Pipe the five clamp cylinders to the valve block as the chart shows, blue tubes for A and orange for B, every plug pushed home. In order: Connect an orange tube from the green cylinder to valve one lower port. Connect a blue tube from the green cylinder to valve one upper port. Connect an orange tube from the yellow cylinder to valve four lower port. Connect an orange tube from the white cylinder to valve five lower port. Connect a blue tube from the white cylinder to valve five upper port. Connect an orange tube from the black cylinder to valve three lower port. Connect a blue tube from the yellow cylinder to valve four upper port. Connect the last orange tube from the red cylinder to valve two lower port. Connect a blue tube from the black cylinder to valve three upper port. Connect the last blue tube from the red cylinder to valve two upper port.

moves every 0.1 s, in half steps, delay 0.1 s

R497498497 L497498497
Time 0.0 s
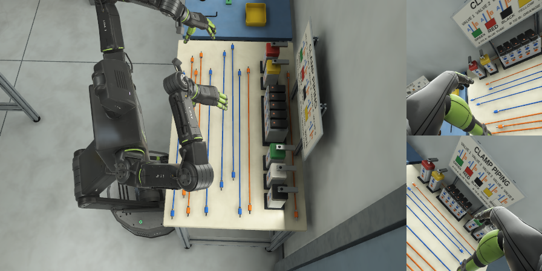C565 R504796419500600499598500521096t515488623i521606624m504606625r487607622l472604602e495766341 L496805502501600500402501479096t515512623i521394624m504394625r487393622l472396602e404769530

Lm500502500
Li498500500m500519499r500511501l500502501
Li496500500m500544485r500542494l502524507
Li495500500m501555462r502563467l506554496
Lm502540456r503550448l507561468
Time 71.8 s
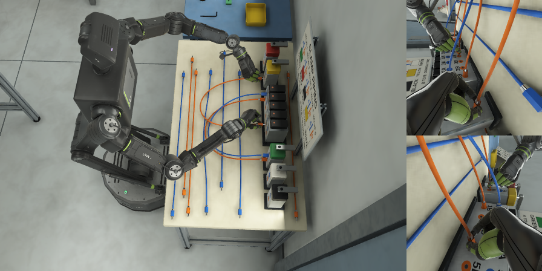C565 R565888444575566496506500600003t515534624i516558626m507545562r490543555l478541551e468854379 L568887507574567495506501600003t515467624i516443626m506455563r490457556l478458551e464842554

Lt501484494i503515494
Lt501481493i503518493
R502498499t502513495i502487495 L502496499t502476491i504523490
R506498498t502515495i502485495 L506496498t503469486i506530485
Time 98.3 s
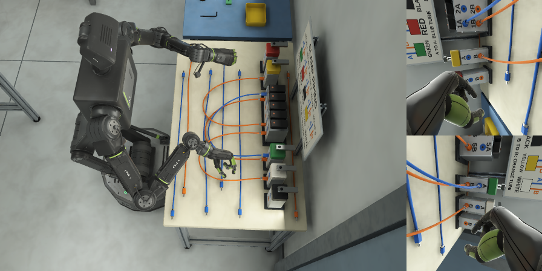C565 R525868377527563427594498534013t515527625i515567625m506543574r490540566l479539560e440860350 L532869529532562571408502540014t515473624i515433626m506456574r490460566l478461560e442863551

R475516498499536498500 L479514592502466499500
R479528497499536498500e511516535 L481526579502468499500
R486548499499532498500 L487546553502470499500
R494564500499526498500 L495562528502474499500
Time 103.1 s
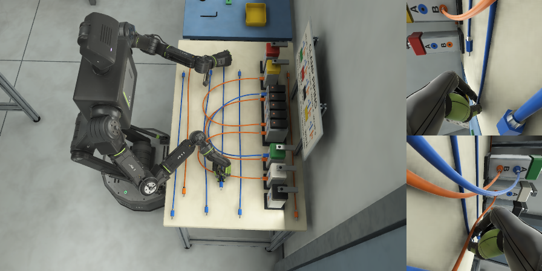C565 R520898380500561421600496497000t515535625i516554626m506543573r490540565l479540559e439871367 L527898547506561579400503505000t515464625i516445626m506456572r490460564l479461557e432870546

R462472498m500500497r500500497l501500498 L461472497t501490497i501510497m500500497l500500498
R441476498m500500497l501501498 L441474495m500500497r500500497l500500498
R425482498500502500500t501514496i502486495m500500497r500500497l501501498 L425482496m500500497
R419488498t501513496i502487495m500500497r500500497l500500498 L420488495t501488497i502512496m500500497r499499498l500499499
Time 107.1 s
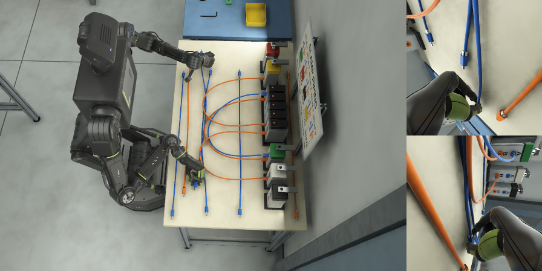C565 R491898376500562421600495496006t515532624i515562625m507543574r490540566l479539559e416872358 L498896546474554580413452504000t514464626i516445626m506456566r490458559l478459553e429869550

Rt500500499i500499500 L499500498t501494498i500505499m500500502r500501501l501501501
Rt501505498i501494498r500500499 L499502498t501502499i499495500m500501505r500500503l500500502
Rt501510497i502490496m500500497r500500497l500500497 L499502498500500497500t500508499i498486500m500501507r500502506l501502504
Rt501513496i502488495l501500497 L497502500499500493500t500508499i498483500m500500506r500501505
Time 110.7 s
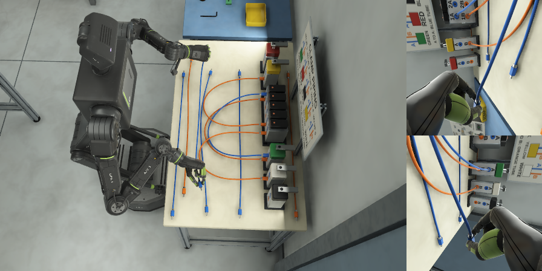C565 R497870366525561425595500532001t515535624i516558625m507545563r490543556l478542551e412864345 L504870533532561573408500540003t515466624i516442626m507455562r490458556l478458551e420861563

R546466489500462497500 L543466418500538500500t502479493i503519492
R548468491502462499500 L545468417500538500500t503477491i504521491
R549468492500462500500 L546470416500538500500t503475489i504523489
R550474497500464500500 L546474413499536498500
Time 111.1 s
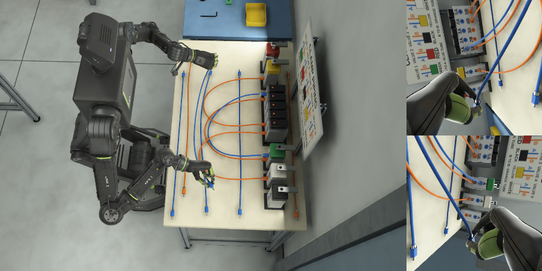C565 R508862364546560435582500557001t515535624i516558625m507545563r490543556l478542551e412850333 L514862515551560562423500564002t515466624i516443625m507455562r490457556l478458551e433862558

R552480503502466499500 L546480413497534500500t503475490i504524489
R553486507502466499500 L549488413497534500500t504476490
R555492508499468498500 L551492412499532498500
R556494510499468498500 L551492412499532498500
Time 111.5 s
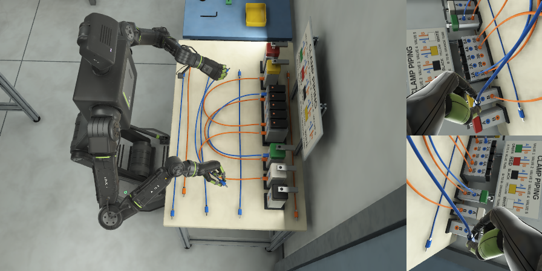C565 R520858365561560449564500577001t515535624i516558625m507545563r490543556l478542551e416840327 L526858495565560546442500582001t513465624i518443625m507455562r490457556l478458551e446862550

R554494511502468499500 L550492410500532500500
R550494515502468499500 L547496410500532500500
R547498518499470498500 L541500407499532498500
R541504523499470498500 L536504406497530500500t506476490
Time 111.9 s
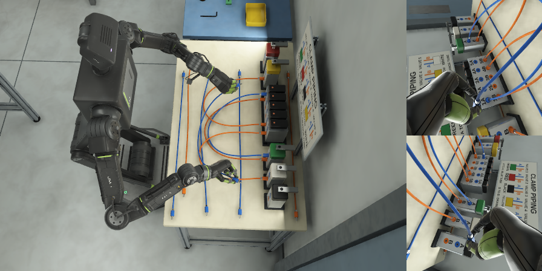C565 R532857368572560464545500590001t515535624i516558625m507545563r490543556l478542551e424836326 L537857474575559530463499593001t513465624i517443625m507455562r490457556l478458551e459860539

R536508527500470500500 L532508405497530500500
R536508527500470500500 L530510403497530500500
R536508527502470499500 L530510403499530498500
R538510526500472497500 L532514412499528498500
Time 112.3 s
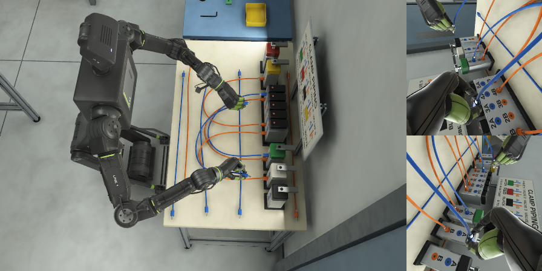C565 R543859374579560483521500598001t515535624i516558625m507545563r490543556l478542551e434836329 L546858450580559510487500599001t514465624i517443625m507455562r490457556l478458551e470856526

R538516523499476498500t504524490i504478490 L537518423497524500500t507476490
R544526518500484500500 L544528447498518501500
R546534511500490500500 L548534470500510500500
R536532506 L541530489
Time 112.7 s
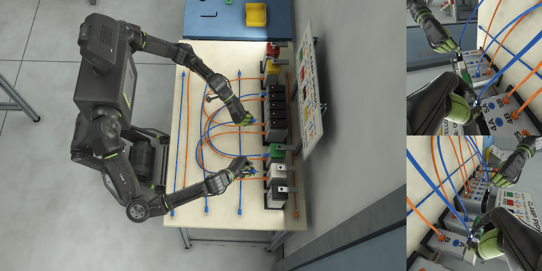C565 R553864378581559496505499600001t515535624i518558625m507545563r490543556l478542551e444842337 L555863434581559498503499600001t515465624i517443625m507455562r490457556l478458551e476852517

R523520502 L526522499497502500500
R508508501 L511510504t504478492i503520491
Lt503486495i501513495
L497498503t502489496i500510496
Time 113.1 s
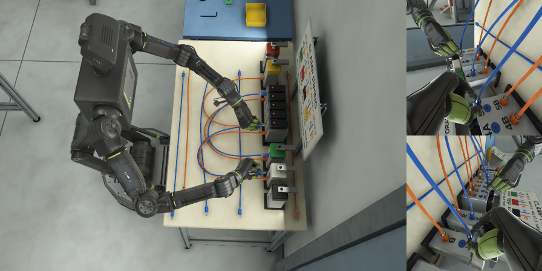C565 R557868378581559497504499600001t515535624i518558625m507545563r490543556l478542551e447843340 L560867433581559496505500600002t517465624i518443625m507455562r490457556l478458551e477851515

Lt502489497
hold
R500498503t505524490i502477489
L498498504
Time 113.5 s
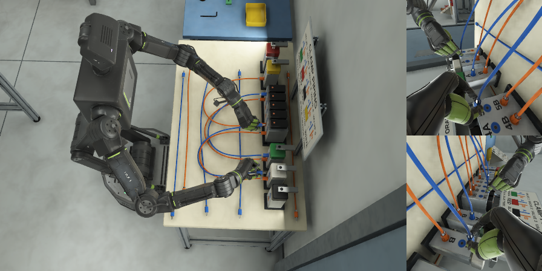C565 R557868378581559497504499600001t515535624i518558625m507545563r490543556l478542551e447843340 L560867433581559496505500600003t517466624i516442625m507455562r490457556l478458551e476851515

L497498505
hold
Lt500488496i501510497
hold
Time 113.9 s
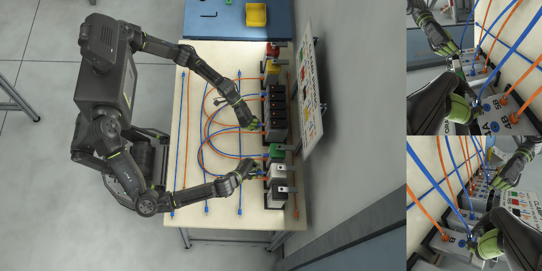C565 R557868379581559497504499600001t517535624i517558625m507545563r490543556l478542551e447843340 L560867433581559496505500600003t517466625i516442625m507455562r490457556l478458551e476851516

hold
hold
hold
hold
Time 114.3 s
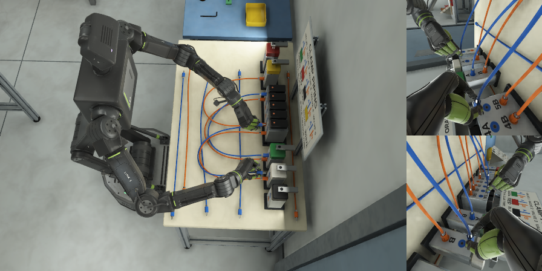C565 R557868378581559497504499600001t517535624i517558625m507545563r490543556l478542551e447843340 L560867433581559496505500600002t516466624i516442626m507455562r490457556l478458551e476851516

hold
hold
hold
hold
hold
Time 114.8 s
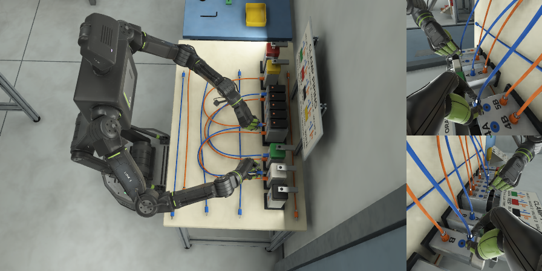C565 R557868378581559497504499600001t517535624i517558625m507545563r490543556l478542551e447843340 L560867433581559496505500600002t516466624i516442626m507455562r490457556l478458551e476851516

R501502502498498501500 L501504502500502503500
R504510502500496503500 L504512502500506506500t500489496i502511496
R510518502500494506500 L508520503501510510500
R514522501500494506500 L511524504502512511500
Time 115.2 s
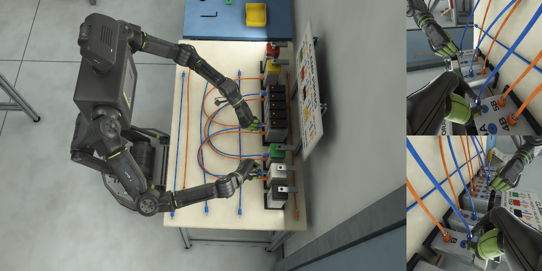C565 R558870378580560499502499600001t517535624i517558625m507545563r490543556l478542551e448844341 L561870433579561494508501600003t516466624i516442625m507455562r490457556l478458551e477851516

R511520501500494506500 L510520502501510510500
R506514500 L506512500498508507500
R501504502500498503500 L500504503
L497500503
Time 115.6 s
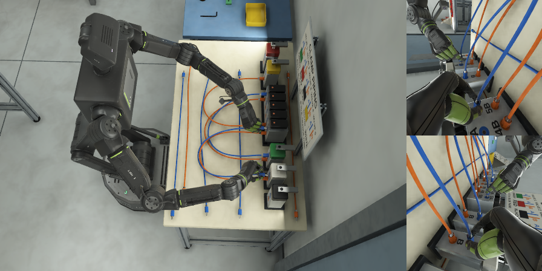C565 R561875378578563502498499600001t517535624i517558625m507545563r490543556l478542551e452844344 L563874432574566488515501599003t516466624i516442625m507455562r490457556l478458551e479847515

L497498503
hold
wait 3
R498496504
Rt502524490i503478490
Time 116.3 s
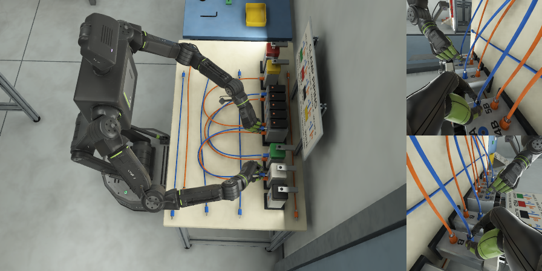C565 R561875378577564502498499600001t517535624i517558625m507545563r490543556l478542551e452844345 L563874433574566488515501599003t516466624i516442625m507455562r490457556l478458551e479847515

hold
hold
Lt500488496
hold
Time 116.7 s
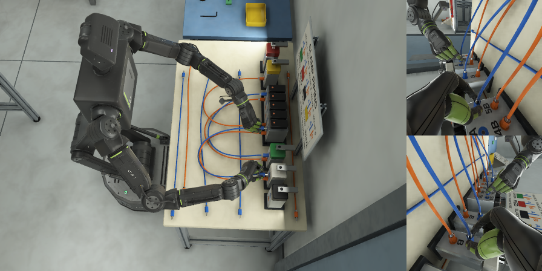C565 R561875379577564502498499600001t517535624i518558625m507545563r490543556l478542551e452844345 L563874433574566488515501599003t516466624i516442625m507455562r490457556l478458551e479847515

hold
hold
hold
R498498501500502497500 L498496501501498504500
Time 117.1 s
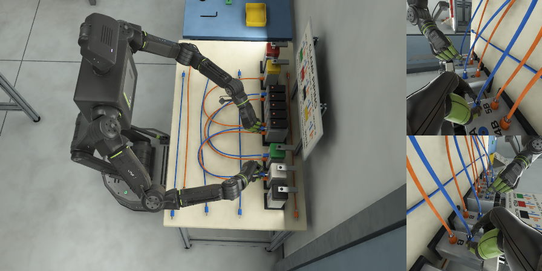C565 R561874379577564502498499600001t517535624i518558625m507545563r490543556l478542551e452844345 L563874433574566488515501599002t515466624i516442625m507455562r490457556l478458551e479847515

R501496502500506497500 L500496503
R504496502 L504496502500498503500
R508496501 L508498503
R507498502 L507498502
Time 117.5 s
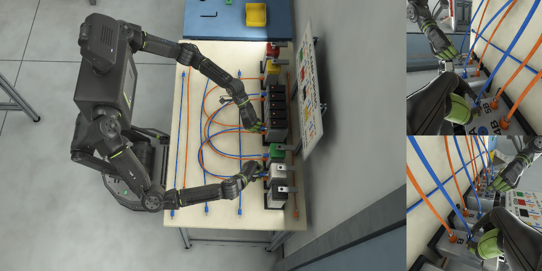C565 R562874378578563500501499600001t517535624i518558625m507545563r490543556l478542551e453844345 L564874433572568489513501599002t515466624i516442625m507455562r490457556l478458551e480846513

hold
L500496503t501487497i502512496
Lt501485495i502515494
Lt502482494i503517493
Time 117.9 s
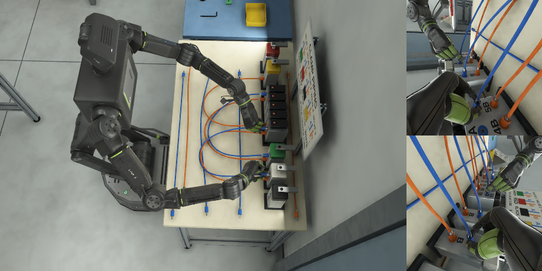C565 R563875378578563500501499600001t517535624i518558625m507545563r490543556l478542551e453845345 L564874433572568489513501599002t515466624i516442625m507455562r490457556l478458551e480846513

Lt501481493i503518492
Lt502479492i504520491
Lt502476490i503523490
Lt502478491i501520491
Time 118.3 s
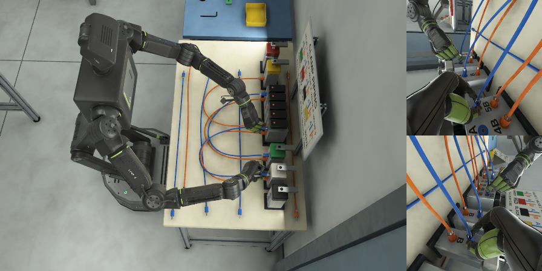C565 R563875378578563500501499600001t517535624i518558625m507545563r490543556l478542551e453845345 L565874433572568489513501599002t515466624i519443625m507455562r490457556l478458551e480846513

Lt502477491i496522490
Rt504526489i502476489 Lt504475489i500526487
R504498502t504531485i503471485 L503498497t506470486i502530484
R508496501t505531485i504471485 L508498501t506469485i504531483
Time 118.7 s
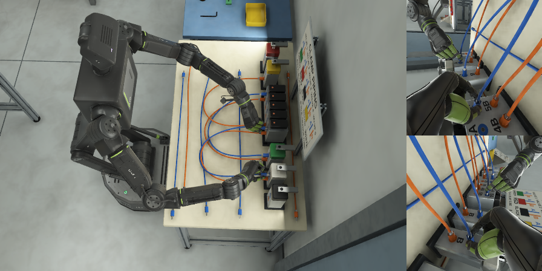C565 R563875378578563500501499600001t517535624i518558625m507545563r490543556l478542551e453845345 L565874433573568490513501599001t514465624i519442625m507455562r490457556l478458551e480846513

R513496500 L517496504
R517496498t504531485 L521498506
R519496497 L519498507
R516496497499502498500 L522496510
